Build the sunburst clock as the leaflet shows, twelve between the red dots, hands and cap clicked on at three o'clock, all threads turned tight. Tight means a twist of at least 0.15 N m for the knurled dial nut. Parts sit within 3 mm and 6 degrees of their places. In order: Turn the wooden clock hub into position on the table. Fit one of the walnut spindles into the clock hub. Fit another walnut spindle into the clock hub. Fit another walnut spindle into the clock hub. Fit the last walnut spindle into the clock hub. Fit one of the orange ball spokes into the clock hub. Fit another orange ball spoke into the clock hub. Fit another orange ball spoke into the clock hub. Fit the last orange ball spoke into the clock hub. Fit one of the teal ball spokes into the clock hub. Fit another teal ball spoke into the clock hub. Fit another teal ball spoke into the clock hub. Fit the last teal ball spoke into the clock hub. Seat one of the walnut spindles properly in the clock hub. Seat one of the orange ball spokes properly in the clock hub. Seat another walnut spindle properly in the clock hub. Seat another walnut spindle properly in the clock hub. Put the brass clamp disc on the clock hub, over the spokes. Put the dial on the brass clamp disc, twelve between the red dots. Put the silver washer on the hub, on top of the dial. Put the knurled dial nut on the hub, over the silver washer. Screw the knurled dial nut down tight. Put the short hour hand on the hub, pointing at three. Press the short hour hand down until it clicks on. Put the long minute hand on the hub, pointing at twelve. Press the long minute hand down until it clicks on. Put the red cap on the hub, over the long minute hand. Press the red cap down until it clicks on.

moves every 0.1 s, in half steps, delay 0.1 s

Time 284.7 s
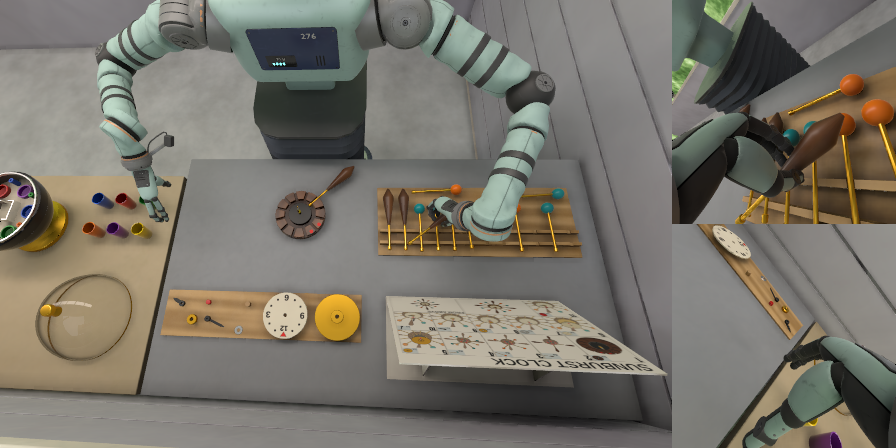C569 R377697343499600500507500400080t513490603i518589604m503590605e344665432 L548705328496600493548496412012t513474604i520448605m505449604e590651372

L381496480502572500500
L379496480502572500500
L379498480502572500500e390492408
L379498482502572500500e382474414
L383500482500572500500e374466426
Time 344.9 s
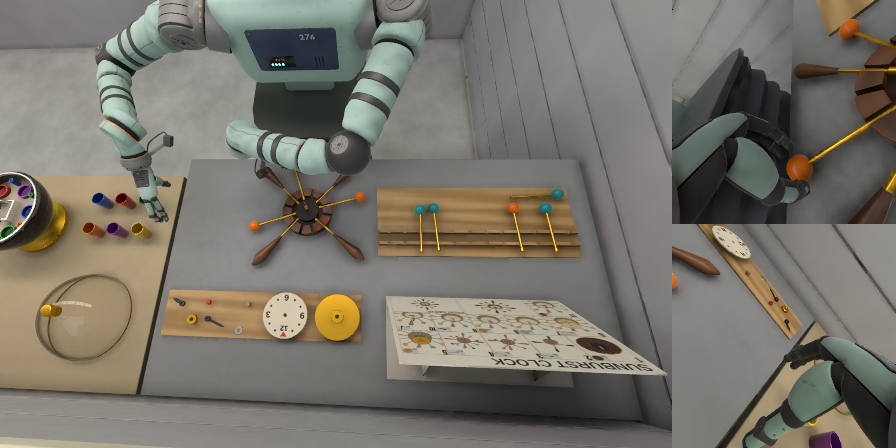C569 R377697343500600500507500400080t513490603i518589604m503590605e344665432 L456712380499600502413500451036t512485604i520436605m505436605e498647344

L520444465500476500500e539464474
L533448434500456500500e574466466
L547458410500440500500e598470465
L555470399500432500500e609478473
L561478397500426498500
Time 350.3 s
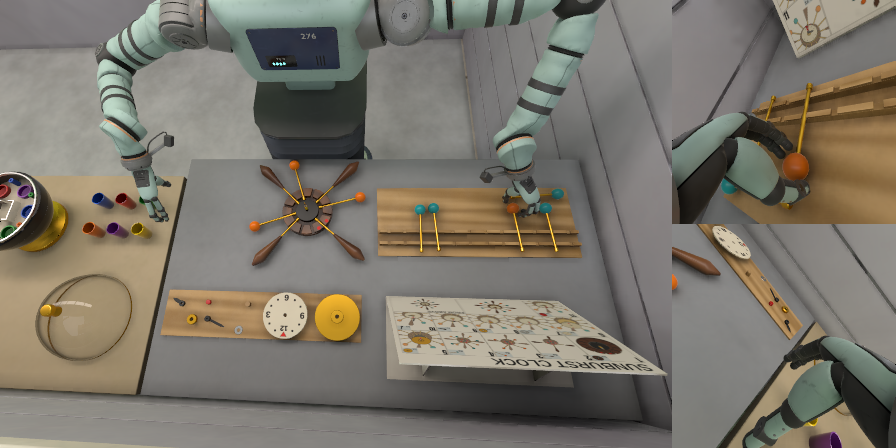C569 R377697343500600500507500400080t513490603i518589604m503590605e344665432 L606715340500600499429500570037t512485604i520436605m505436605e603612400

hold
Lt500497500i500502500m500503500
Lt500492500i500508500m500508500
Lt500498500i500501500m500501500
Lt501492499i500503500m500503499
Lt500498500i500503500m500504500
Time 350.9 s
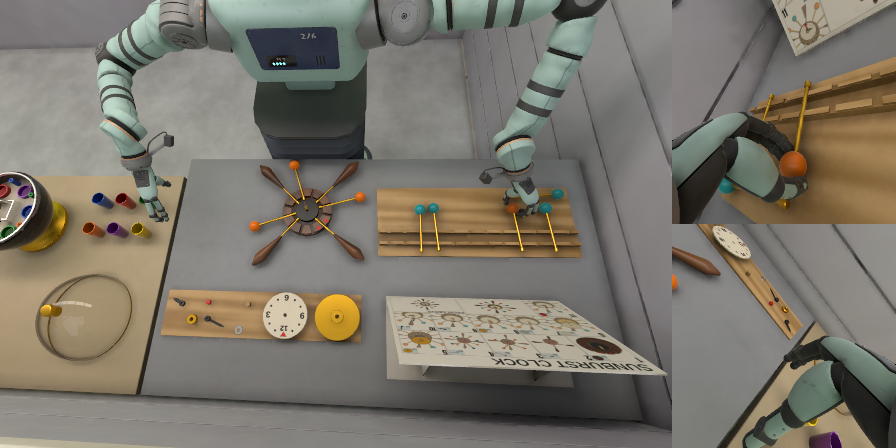C569 R377697343500600500507500400080t513490603i518589604m503590605e344665432 L606716340500600499429501570028t513481604i520440605m505440605e603613400

Lt500497500
Lt500502500i500499500m500502500
Lt501493499i500502500m500501499
Lt501485496i499506498m500504497
Lt501486497
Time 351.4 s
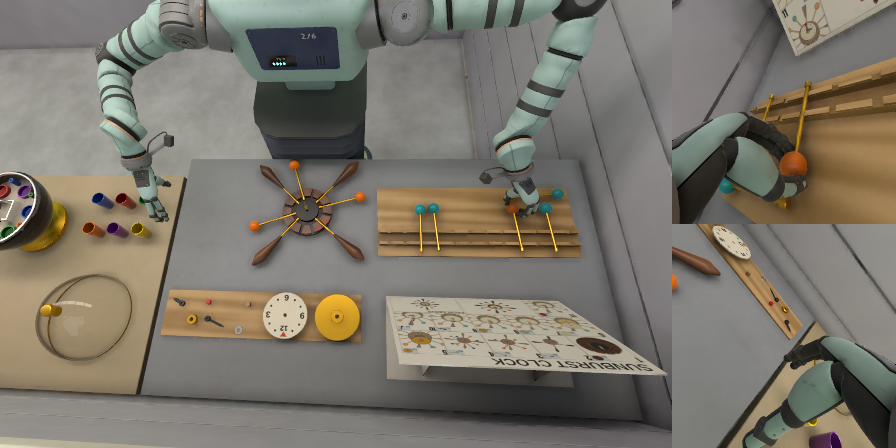C569 R377697343500600500507500400080t513490603i518589604m503590605e344665432 L606715340500600499429501570024t513478604i520441605m505443605e603613400

Li499508498m500507498
Lt501488497
hold
hold
L500484502
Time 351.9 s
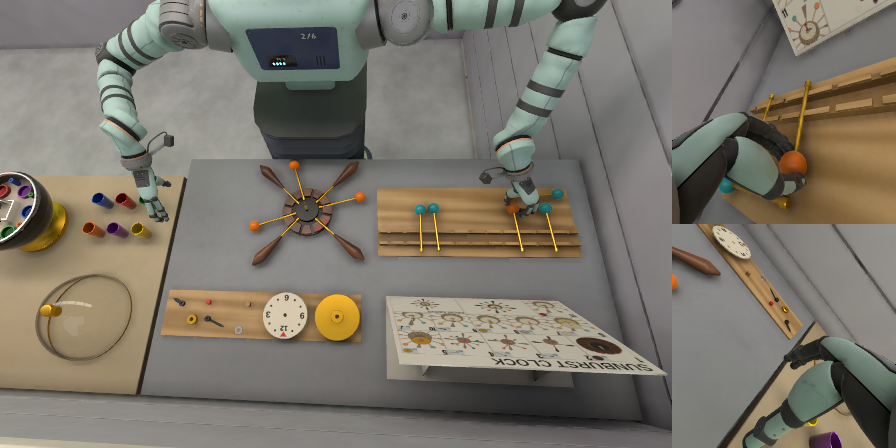C569 R377697343500600500507500400080t513490603i518589604m503590605e344665432 L606716340500600499429501570022t513477604i520442605m505443605e603613400

L498470502t501486496
L498458502
L492448500500504500500
L466438492500522500500
L437434485500540500500
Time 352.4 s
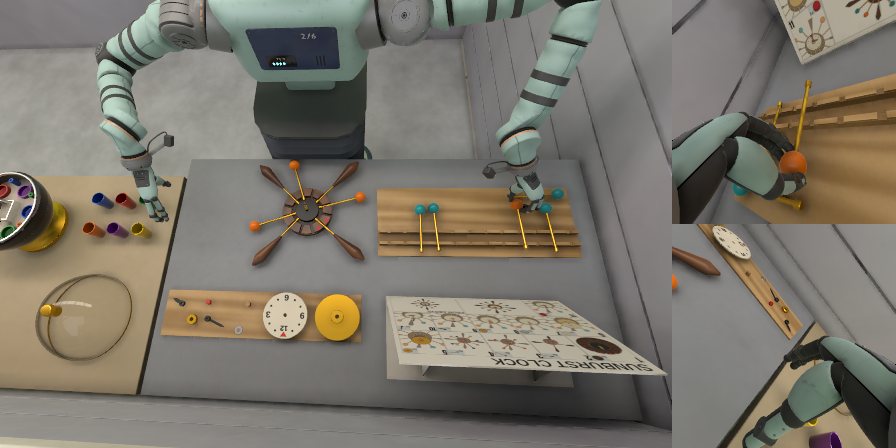C569 R377697343500600500507500400080t513490603i518589604m503590605e344665432 L605706340500600499431501573022t513477604i520442605m506443605e602605406

L409444477500558502500t501485496e495486522
L389460470500572502500t501483494i499509498m499508497
L379476468500578502500t501481494i499510498
L377486468500578502500m500509497
L377492468498580502500i499511497
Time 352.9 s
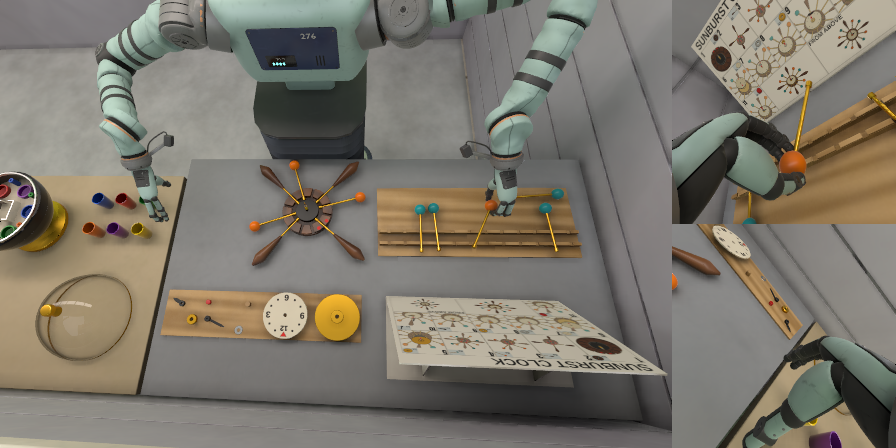C569 R377697343500600500507500400080t513490603i518589604m503590605e344665432 L577695332500600500485500599021t513476604i520442605m505443605e601605406

L377494470498580502500
L377496470500580502500
L375498468500580502500
L376498466500580504500e479536405
L375498468500580504500e469532396
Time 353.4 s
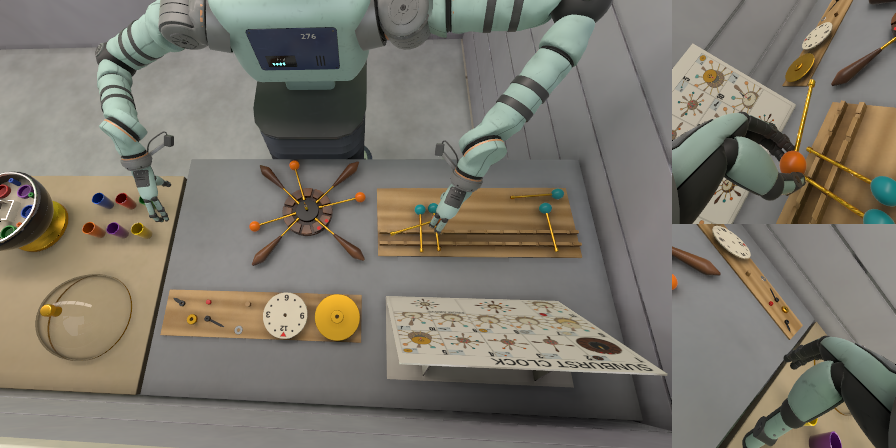C569 R377697343500600500507500400080t513490603i518589604m503590605e344664432 L544694323499600500557500582021t512477604i521442605m506443605e600614386

L377496468500578502500e455534394
L377498470500578502500
L377500470498580502500t503481494m499509497
L377504470498580502500
L377508470500578502500
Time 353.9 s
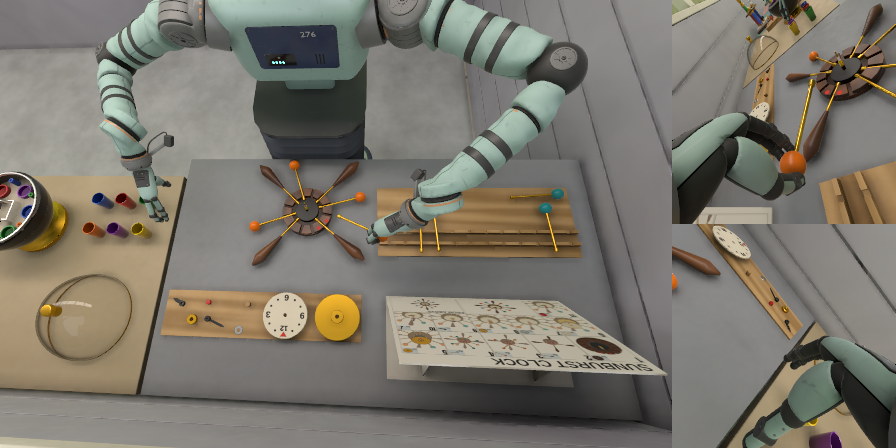C569 R377697343500600500507500400080t513490603i518589604m503590605e345664433 L510695314499600502598501521021t513477604i521442605m505444605e583627357

L381516470500576502500
L393528475500568502500e372552423
L407540479500560502500
L433546485498544500500
L458548492496526500500
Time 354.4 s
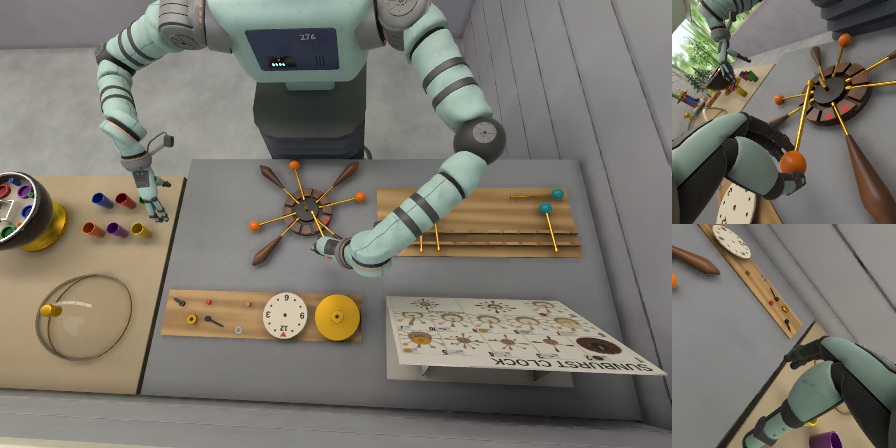C569 R377697343500600500507500400080t513490603i518589604m503590605e344664433 L481703306499600504590503457021t513477604i520442605m505444605e550642339

L482540499498512500500
L496526502498504500500
L502512500
hold
hold
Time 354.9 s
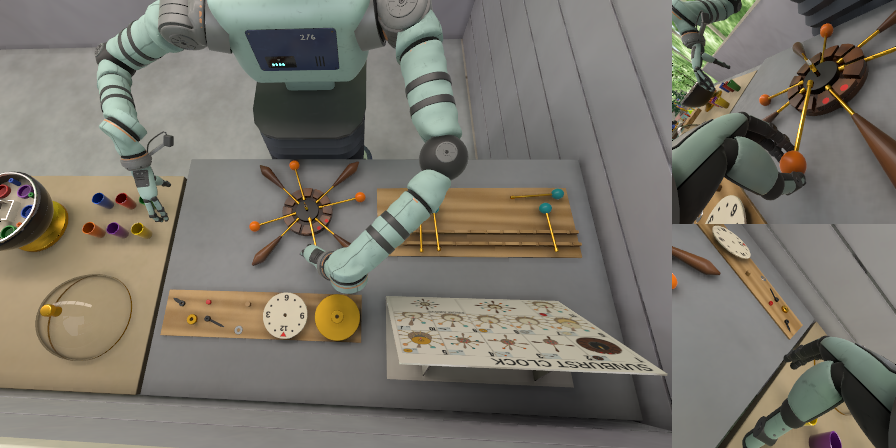C569 R377697343500600500507500400080t513490603i518589604m503590605e344665433 L477711305499600503586502449021t513477604i520442605m505444605e544647339

L502498502
hold
hold
hold
L504496502
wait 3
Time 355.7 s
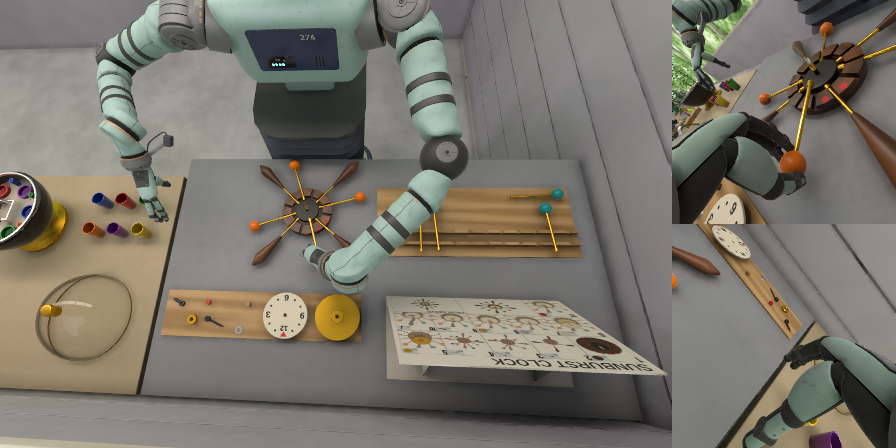C569 R377697343500600500507500400080t513490603i518589604m503590605e344665433 L477712305499600503586502449021t513477604i520442605m505444605e544647339

L504510504500498500500
L504522504500496500500
L502524502
L502518502t502485496i498508498m500506498
L502510504t501495499i499503500m500502500
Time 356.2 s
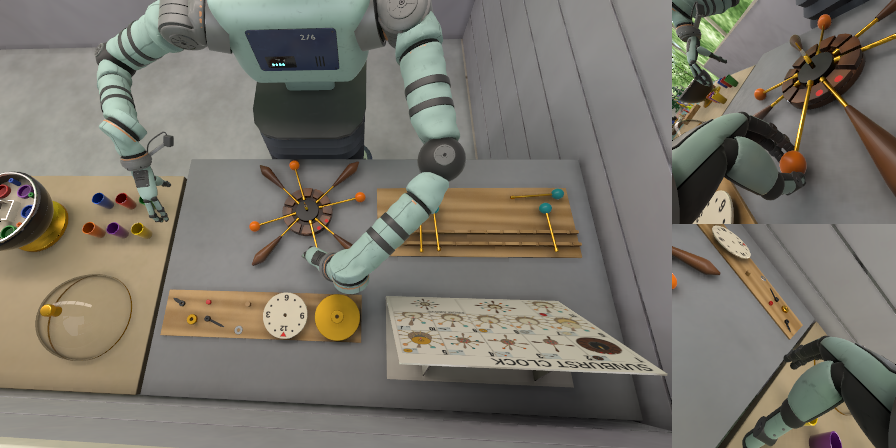C569 R377697343500600500507500400080t513490603i518589604m503590605e344665433 L477716305499600503587502451021t513477604i520442605m505444605e544649340

Lt500501500i500499500m500499500
Lt500501500
Lt500501500i500498500m500498500
Lt500502500i500497500m500497500
Lt500506500i500494500m500494500
